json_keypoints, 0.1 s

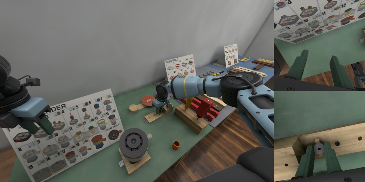R 577 -307 34, 0 -1 -100, -27 96 -1, 21. L 422 222 278, -1 0 -100, -32 -95 0, 44. Base. Head -16 36. Camera 168 -24 566, 77 -22 -59, -28 -96 0
{"right": {"points": [576.8, -306.0, 154.2, 582.3, -327.1, 34.5, 571.3, -287.8, 34.0]}, "left": {"points": [422.9, 221.6, 398.4, 411.4, 191.5, 278.4, 432.2, 252.3, 278.4]}, "base": [0.0, 0.0, 0.000], "head": [-0.280, 0.637]}

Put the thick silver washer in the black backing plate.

{"right": {"points": [567.8, -295.5, 189.9, 570.8, -306.5, 70.0, 565.4, -287.1, 69.8]}, "left": {"points": [422.7, 221.6, 398.6, 411.2, 191.5, 278.7, 432.1, 252.3, 278.6]}, "base": [0.0, 0.1, 0.000]}
